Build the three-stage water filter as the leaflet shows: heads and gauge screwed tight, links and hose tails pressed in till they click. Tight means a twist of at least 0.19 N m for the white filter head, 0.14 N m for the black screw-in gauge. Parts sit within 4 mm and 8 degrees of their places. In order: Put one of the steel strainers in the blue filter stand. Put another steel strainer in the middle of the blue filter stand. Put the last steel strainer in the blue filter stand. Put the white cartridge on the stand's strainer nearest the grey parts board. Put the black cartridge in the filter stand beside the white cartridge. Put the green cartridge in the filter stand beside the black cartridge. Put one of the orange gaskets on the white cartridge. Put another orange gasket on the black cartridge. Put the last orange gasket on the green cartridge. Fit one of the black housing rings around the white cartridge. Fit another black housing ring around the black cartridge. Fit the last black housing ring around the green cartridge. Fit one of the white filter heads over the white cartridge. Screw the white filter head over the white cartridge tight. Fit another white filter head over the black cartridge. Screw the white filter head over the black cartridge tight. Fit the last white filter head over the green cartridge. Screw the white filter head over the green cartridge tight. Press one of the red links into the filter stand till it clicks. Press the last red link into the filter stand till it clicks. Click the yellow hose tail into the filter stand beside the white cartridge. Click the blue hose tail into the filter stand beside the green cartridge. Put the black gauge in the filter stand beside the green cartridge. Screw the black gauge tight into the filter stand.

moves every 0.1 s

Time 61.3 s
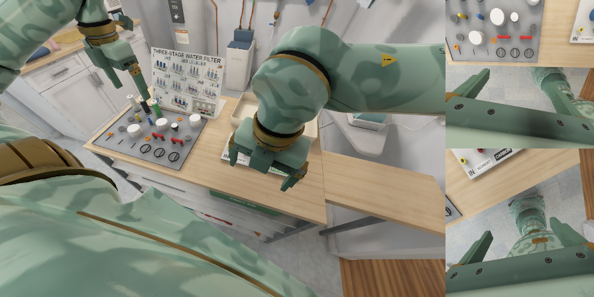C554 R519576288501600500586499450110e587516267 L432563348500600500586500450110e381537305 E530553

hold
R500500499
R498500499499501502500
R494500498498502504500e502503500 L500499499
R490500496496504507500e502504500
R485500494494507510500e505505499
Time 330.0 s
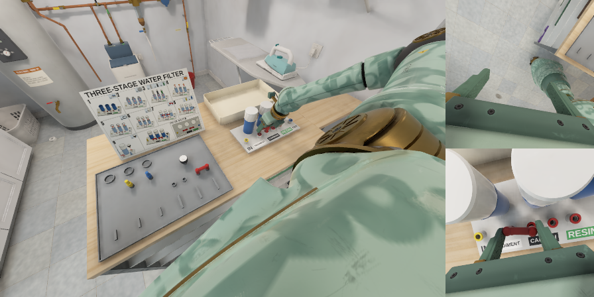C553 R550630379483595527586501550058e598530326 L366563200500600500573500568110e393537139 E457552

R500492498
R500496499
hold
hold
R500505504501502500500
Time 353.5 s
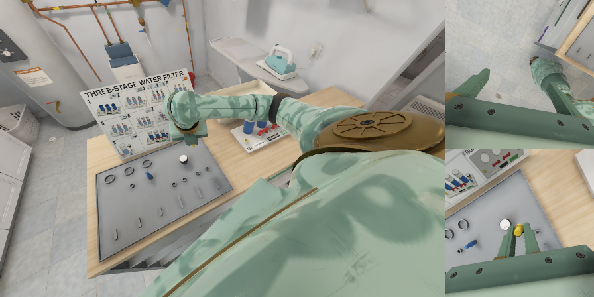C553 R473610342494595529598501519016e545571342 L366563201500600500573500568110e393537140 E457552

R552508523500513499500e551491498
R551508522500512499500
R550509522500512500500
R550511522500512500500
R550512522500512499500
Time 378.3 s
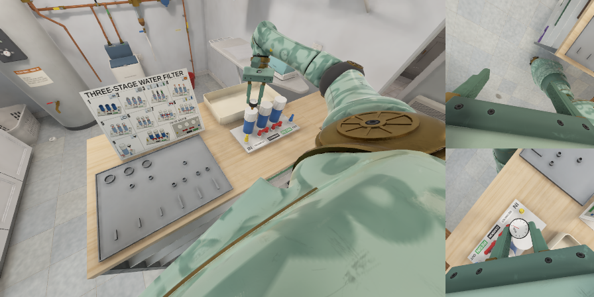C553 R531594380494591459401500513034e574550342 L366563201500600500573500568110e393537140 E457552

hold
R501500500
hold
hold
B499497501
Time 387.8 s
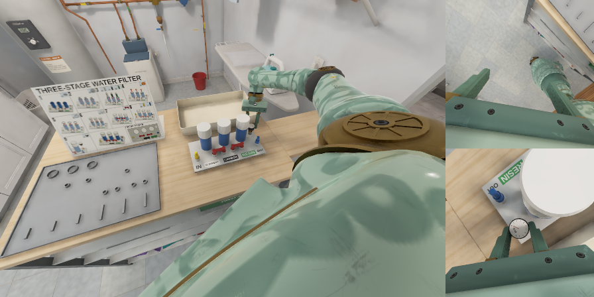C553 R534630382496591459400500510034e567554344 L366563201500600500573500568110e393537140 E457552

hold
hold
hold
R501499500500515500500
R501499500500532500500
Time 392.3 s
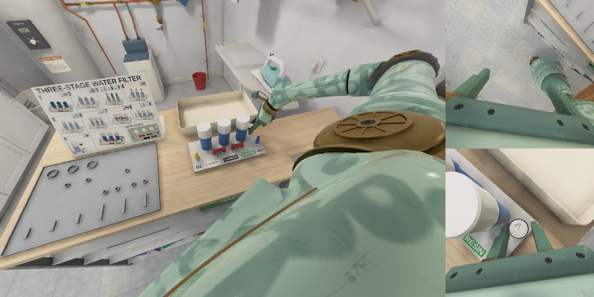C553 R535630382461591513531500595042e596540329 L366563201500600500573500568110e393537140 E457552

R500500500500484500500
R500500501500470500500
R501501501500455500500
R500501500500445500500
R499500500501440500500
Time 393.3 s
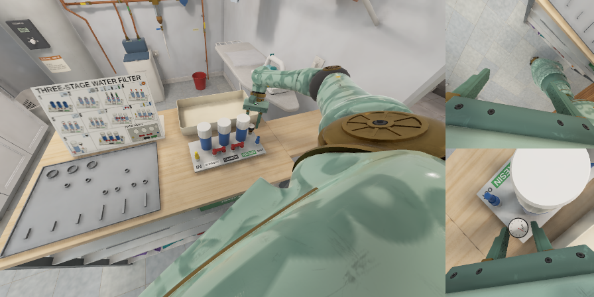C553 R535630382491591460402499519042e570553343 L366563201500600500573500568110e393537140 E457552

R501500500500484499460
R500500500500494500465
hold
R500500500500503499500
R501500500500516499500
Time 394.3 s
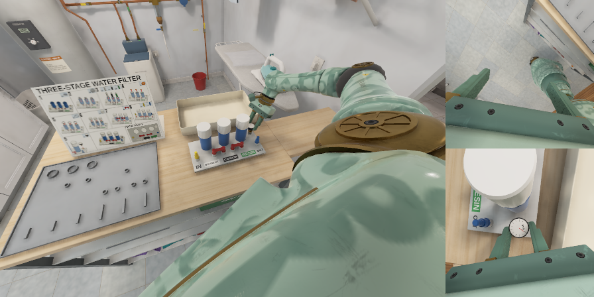C553 R535630382464591480450499587034e583549338 L366563201500600500573500568110e393537140 E457552

R500499500499561500500
R500498500498558500500
R500498500498545501500
R499498500498530501500
R499497500498516501500
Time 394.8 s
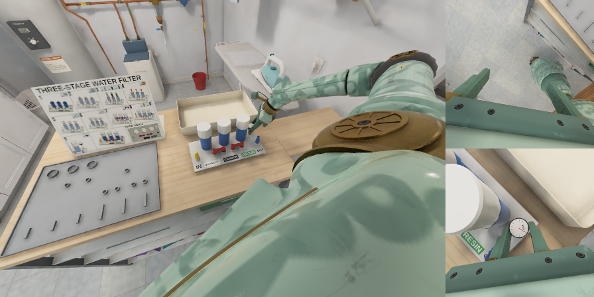C553 R535630382462592512529499596034e595540329 L366563201500600500573500568110e393537140 E457552

hold
hold
hold
R499498501500500501510
R499498501500500501508
hold
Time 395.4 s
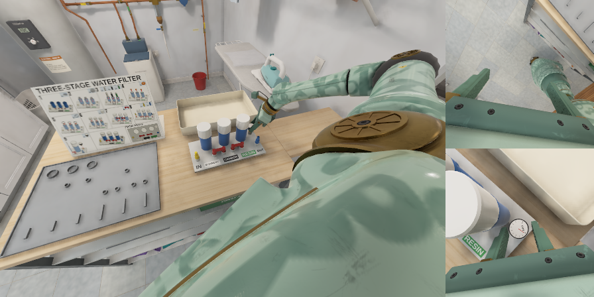C553 R535630382461591513531499595044e596540329 L366563201500600500573500568110e393537140 E457552

hold
R500500499499497500500
R500500500500485500500
R501500501500470500500
R501500501500455499500
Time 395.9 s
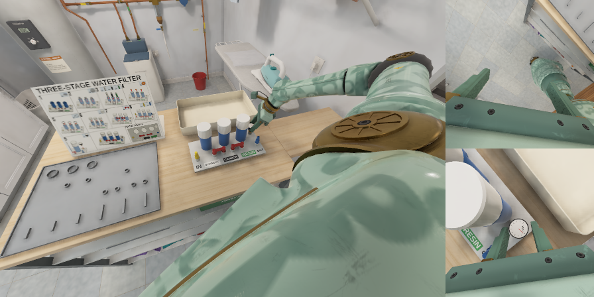C553 R535630382459591504510500600042e594541331 L366563201500600500573500568110e393537140 E457552

R500501500500445500500e474517519
R499501500500440500500
R499500501501439500500
R499501500501439500500
R499501500501442500500
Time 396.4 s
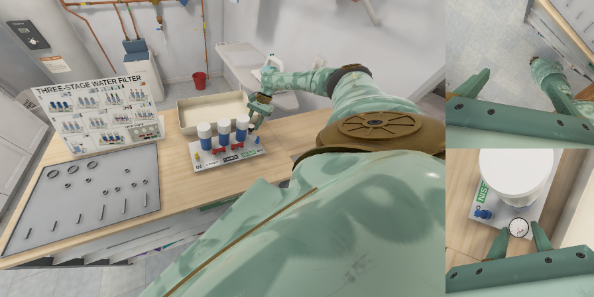C553 R535630382476591466418499557042e577552341 L366563201500600500573500568110e393537140 E457552

R500501500500454499500
R501501500500469499460e479503507
R501500500501484499460
R500500500501495499465
hold
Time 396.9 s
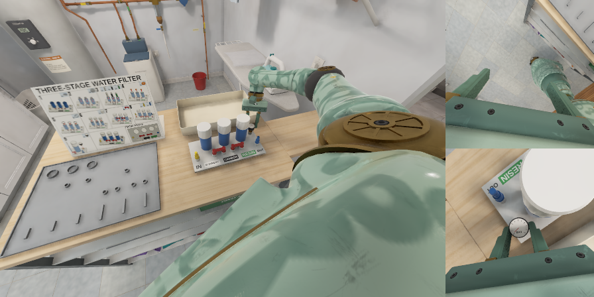C553 R535630382496591459400500510034e567554344 L366563201500600500573500568110e393537140 E457552

R500500500500503500500
R501500500500515500500
R501500500500530500500
R501499499500545499500
R501499499499555499500
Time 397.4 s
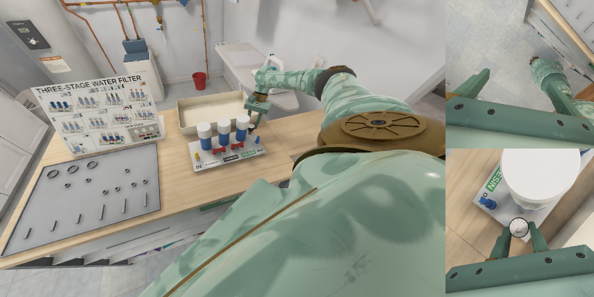C553 R535630382480591465412500548034e575552342 L366563201500600500573500568110e393537140 E457552

R501499499499559500500
R500498500499560500500
R500498500498561500500
R500498500498558501500
R499497500498545501500
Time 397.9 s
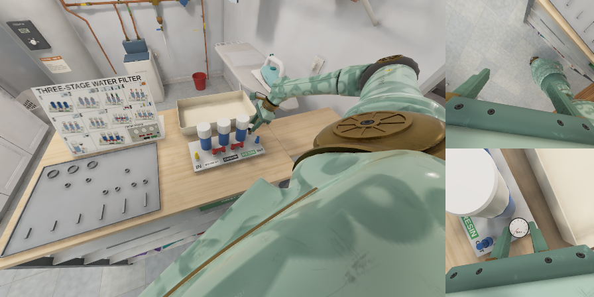C553 R535630382460591502503499600034e593542332 L366563201500600500573500568110e393537140 E457552

R499497500498530501510
R499497500499516501508
hold
hold
R500500499499497501500
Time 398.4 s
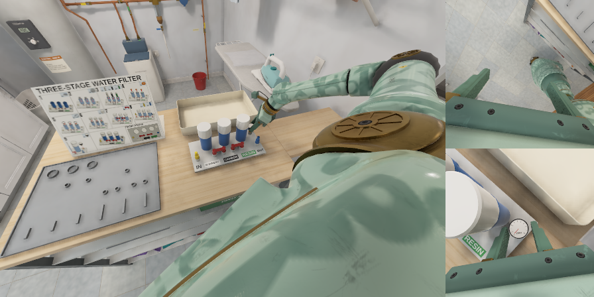C553 R535630382461591513531499595042e596540329 L366563201500600500573500568110e393537140 E457552

R500500500499485500500
R500501501500470499500
R500501501500455500500
R500501501500445500500
R500500501500440500500e466519522
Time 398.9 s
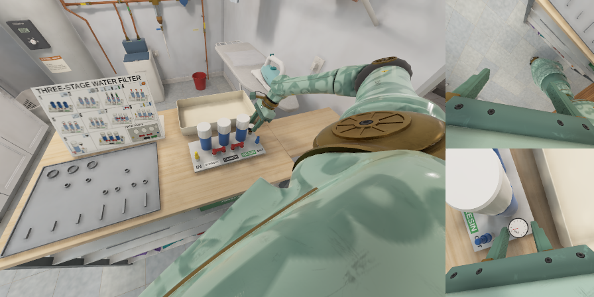C553 R535630382461591488471500596042e589546334 L366563201500600500573500568110e393537140 E457552

R499501500501439500500
R499500500501439500500
R500501499501442499500
R500500500501454499500
R500501500500469499460
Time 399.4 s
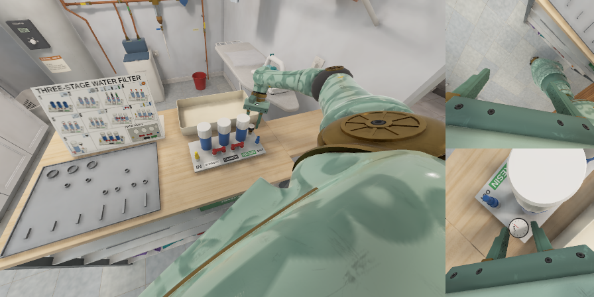C553 R535630382489591460403499524042e570554343 L366563201500600500573500568110e393537140 E457552

R501501500500484499460
R501500500500495499465
hold
R501500500501503499500
R501500500500515499500
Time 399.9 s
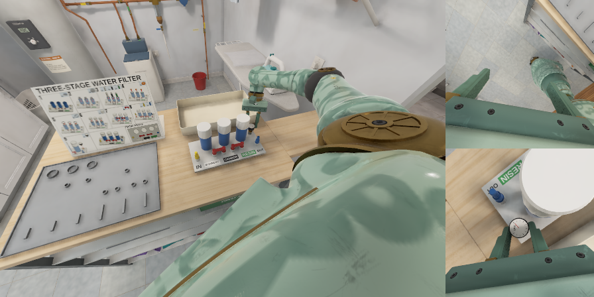C553 R534630382495591459401499511034e567555344 L366563201500600500573500568110e393537140 E457552

R501500500500530499500
R501500500500545499500e529488490
R501499500499555500500
R501499500499560500500
R501499500499560499500
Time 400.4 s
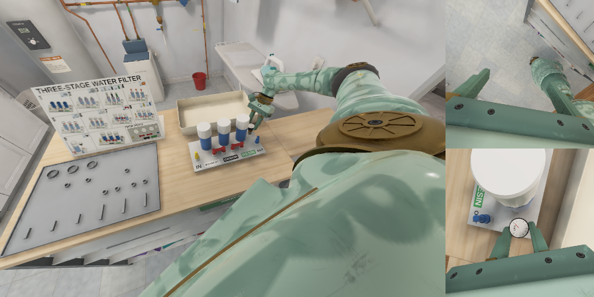C553 R535630382466591477441499581034e583548338 L366563201500600500573500568110e393537140 E457552

R501498500499560500500
R500498500498558500500
R500498500498546501500
R499497500498531501510
R499497500499515501508
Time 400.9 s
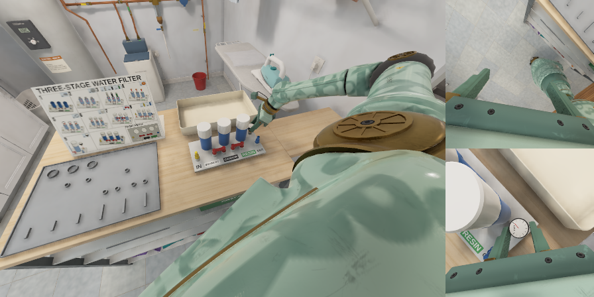C553 R535630382461591512526499596044e595540329 L366563201500600500573500568110e393537140 E457552

R500499499499502501500
R501501499499486500500
R500501500499470500500
R500500501500455500500
R499500501500445500500
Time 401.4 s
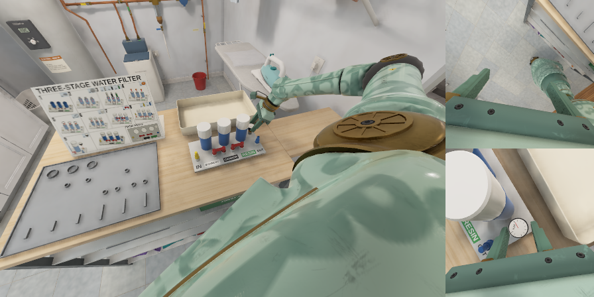C553 R535630382459591496492500600042e592543332 L366563201500600500573500568110e393537140 E457552

R499501500500440500500e465519523
R499501500501439500500
R499500501501439500500
R500501500501442499500
R500501500500454499500
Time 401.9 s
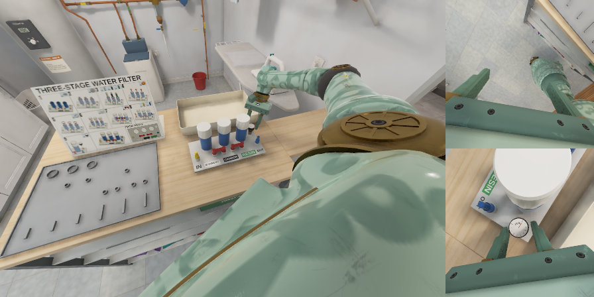C553 R535630382483591462408499538042e572553342 L366563201500600500573500568110e393537140 E457552

R500500500500469499460
R500500500501484499460
R501500500501495500460
hold
R501500500500503499500
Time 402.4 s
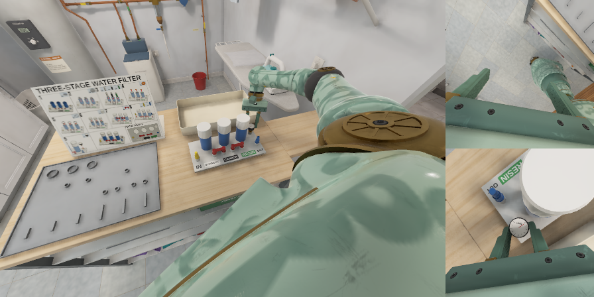C553 R535630383495591459401500510034e567554344 L366563201500600500573500568110e393537140 E457552

R501500500500515500500
R501500500500530500500
R501500499500545499500
R501500500500555500500
R501499500499559500500
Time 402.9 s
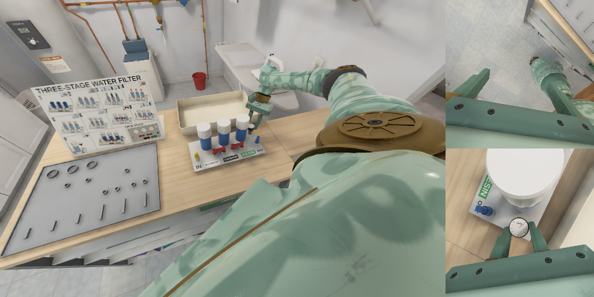C553 R535630383473591470425499566034e579551340 L366563201500600500573500568110e393537140 E457552

R501499500498560500500
R500499500498561500500
R500498500498559500500
R500498500498546501500
R499498500498530501500
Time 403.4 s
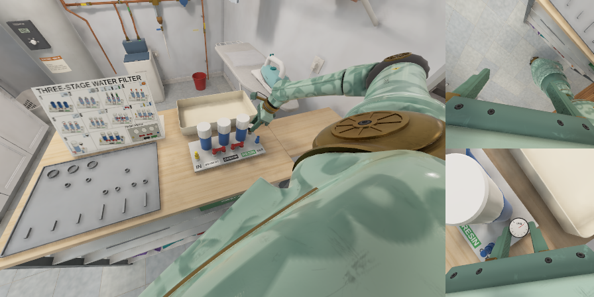C553 R535630382460591508517499599034e594541330 L366563201500600500573500568110e393537140 E457552

R499497501499516501500
hold
hold
hold
R499498501500500501510
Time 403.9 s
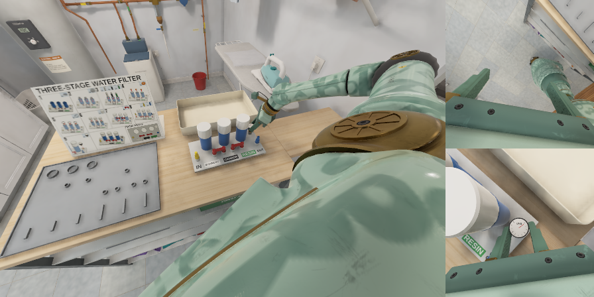C553 R535630382462591513531500595034e596540329 L366563201500600500573500568110e393537140 E457552

R499498501500500501508
hold
hold
R500500500499491500500
R501500500500477500500
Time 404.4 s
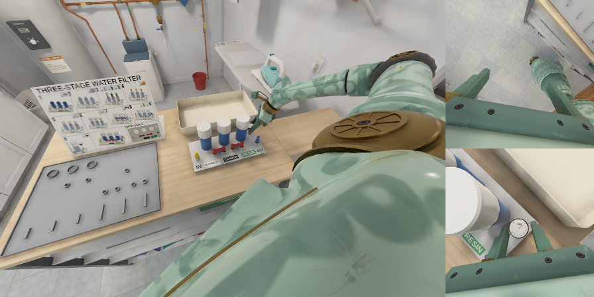C553 R535630382460591509522500598042e595540329 L366563201500600500573500568110e393537140 E457552

R501500501500462499500
R500501501500450499500
R499501501500442500500e469518521
R499501500500439500500
R499499501501439500500
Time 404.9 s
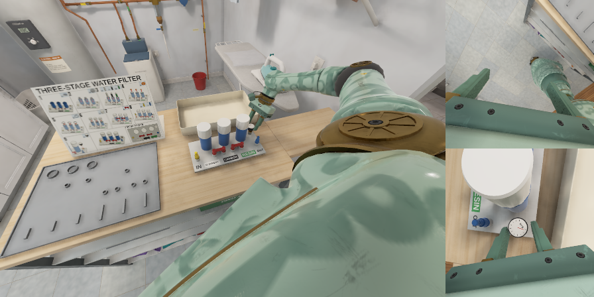C553 R535630382470591472432500573042e583548338 L366563201500600500573500568110e393537140 E457552

R500501499501440500500
R500501500501447500500
R500501500500461499500
R500501500500477499460
R501500500501490499460
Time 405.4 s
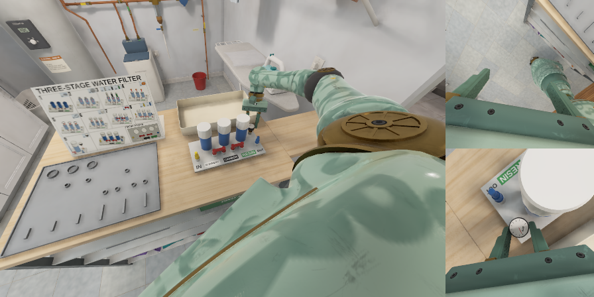C553 R535630383495591459401499511034e567555344 L366563201500600500573500568110e393537140 E457552

R501500500501498499465
hold
R501500500500508500500
R501500500500522500500
R501499500500538499500e524490493
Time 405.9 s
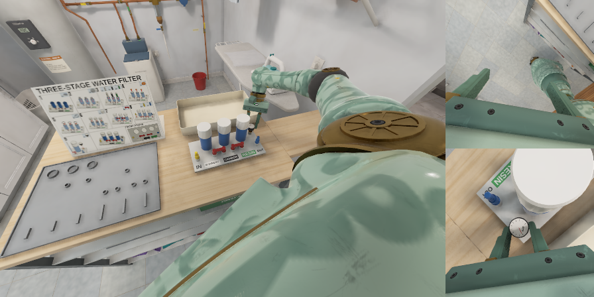C553 R535630383487591461405499531034e570554343 L366563201500600500573500568110e393537140 E457552

R501499500499551499500
R501499500499559500500
R501498500499561500500
R500498500499561500500
R500498500498561500500
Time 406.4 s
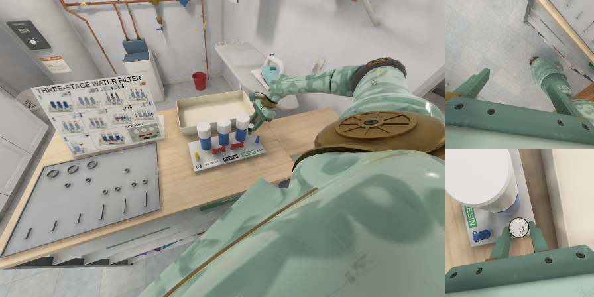C553 R535630382460591494482499598034e589545335 L366563201500600500573500568110e393537140 E457552

R500497500498553501500
R499497500498538501500
R499497501498522501510
R499497501499510502508
hold
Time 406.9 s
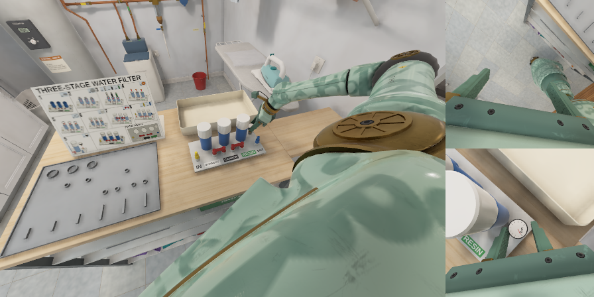C553 R535630382461591513531499595042e596540329 L366563201500600500573500568110e393537140 E457552

hold
R500500499499492500500
R500500500499478499500
R500501501500462499500
R500501501500449500500
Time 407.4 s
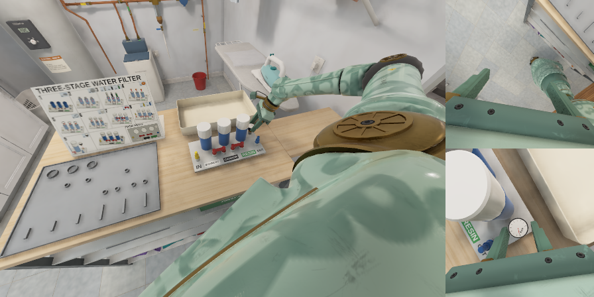C553 R535630382460591496492500600042e593542331 L366563201500600500573500568110e393537140 E457552

R500500501501442500500e470518521
R499500500501439500500
R499500500501439500500
R499502500500439500500
R500501501500447499500
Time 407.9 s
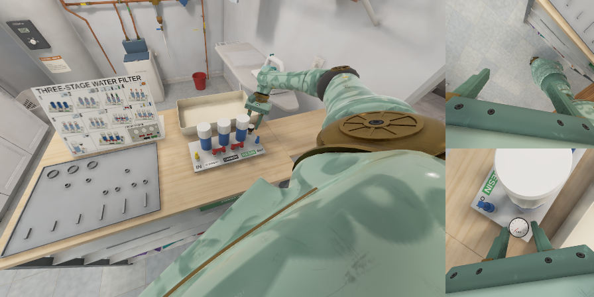C553 R534630383483591462408499538042e574553342 L366563201500600500573500568110e393537140 E457552

R500501500501461499500
R500500500501477499460
R501500499501490499460
R501500500500498499465
Re499496501
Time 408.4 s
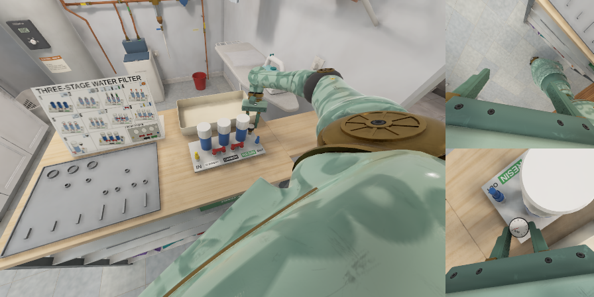C553 R534630383495591459400499510034e567555344 L366563201500600500573500568110e393537140 E457552

R501500500500508499500
R501499500500522499500
R501499500500538499500
R501499500500551499500
R501499500500558499500
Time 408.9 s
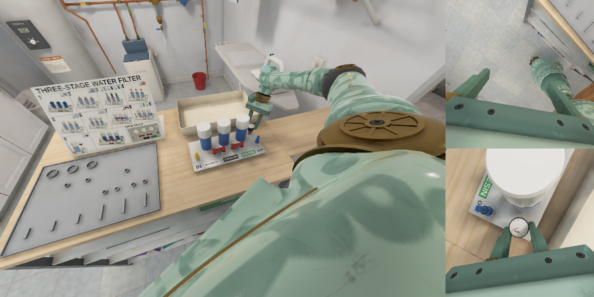C553 R535630383473591470424499565034e576551341 L366563201500600500573500568110e393537140 E457552

R501498500499561500500
R501498500499561500500
R500498500498561500500
R500497500498553501500
R499497500498538501500
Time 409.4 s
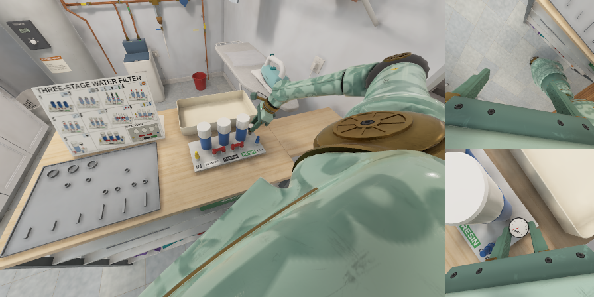C553 R535631382460591508517499598034e594542331 L366563201500600500573500568110e393537140 E457552

R499497501498522501510
R499497501499510502508
hold
hold
R500500499499492500500
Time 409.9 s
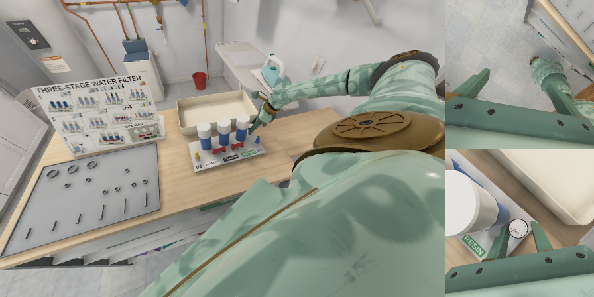C553 R535630382461591513530500595042e596540329 L366563201500600500573500568110e393537140 E457552

R500500500500478499500
R500500501500462499500
R500501501500449500500
R500501501500442500500e470518520
R499501501501439500500
